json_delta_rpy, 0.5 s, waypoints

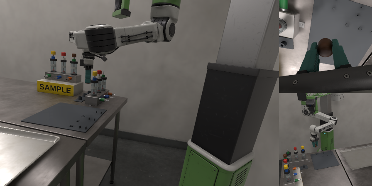R 569 297 194, 0 0 -100, -96 27 0, 30. Base. Camera -314 545 373, 79 -56 -24, -55 -83 12

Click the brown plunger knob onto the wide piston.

{"arm": {"position": {"x": 139.0, "y": -102.2, "z": 83.6}, "rotation": {"roll": 0.0, "pitch": 0.0, "yaw": -0.1}, "grip": 0.19}, "base": {"forward": -0.1, "left": 0.0, "turn_left": 0.0}}
